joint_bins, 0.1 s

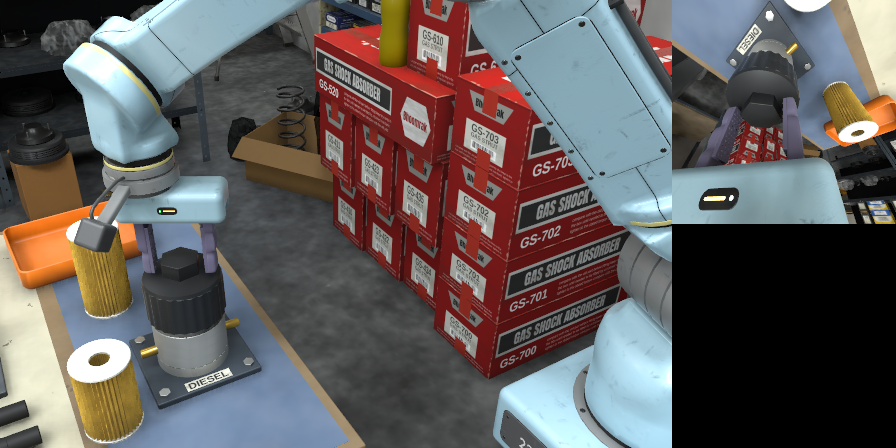R joints 16 34 -31 95 3 66 47, 481 -315 136, 0 0 -100, 87 -49 0, 50. Torso joints 469. Base. Camera 602 270 524, -42 -74 -52, -87 50 0

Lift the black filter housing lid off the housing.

122 131 116 129 135 130 160 177 128 128 128 128
